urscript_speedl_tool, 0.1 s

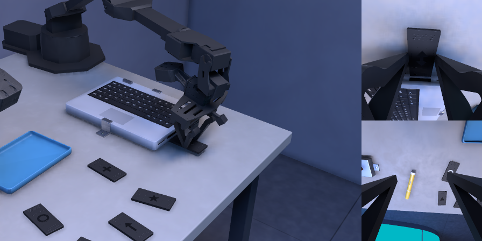R -294 458 660, 0 100 -3, 46 2 89, 66. L 54 612 957, -18 97 14, -58 1 -82, 33. Camera 634, 3 51 86, 100 -6 0

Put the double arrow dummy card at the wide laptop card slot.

speedl(in_tool([0.000, 0.000, 0.000, 0.00, 0.00, 0.00]), a=5) # right
rq_move(0) # right
speedl(in_tool([-0.006, -0.003, 0.000, 0.00, 0.00, 0.00]), a=5) # left
rq_move(166) # left
